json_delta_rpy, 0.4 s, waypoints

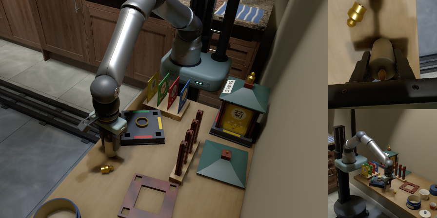R 673 -22 47, 0 0 -100, -12 -99 0, 37. Camera 1120 321 686, -71 -27 -65, -41 91 8

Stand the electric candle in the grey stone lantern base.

{"arm": {"position": {"x": -15.3, "y": 4.5, "z": 39.2}, "rotation": {"roll": 0.0, "pitch": -0.1, "yaw": 0.1}, "grip": 0.29}}
